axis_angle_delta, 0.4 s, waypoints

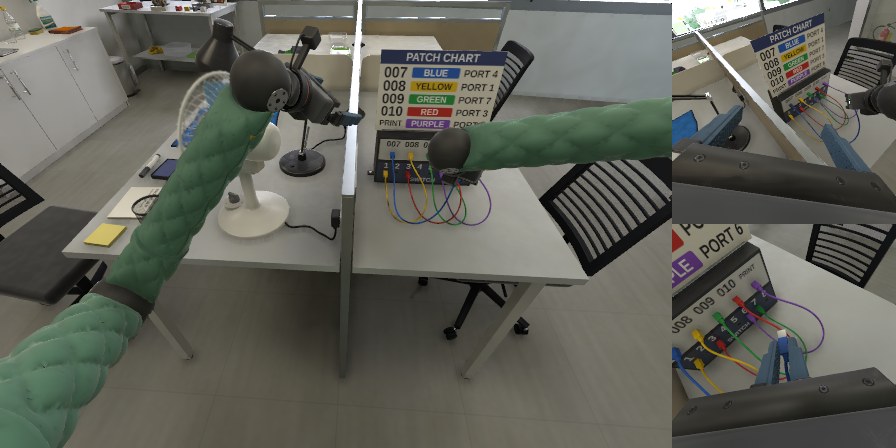R 794 -356 167, 55 -48 -68, -66 -75 0, 13. L 774 -32 375, 72 -56 -42, -70 -62 -36, 110. Base. Camera 146 -6 627, 72 -3 -69, -4 -100 0

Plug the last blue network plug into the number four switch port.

right position: 8.0 4.5 -0.2; rotation: 0.00 0.00 1.00 25.7; gripper: 0.0
left position: 0.0 0.0 0.0
base: 0.0 0.0 0.0
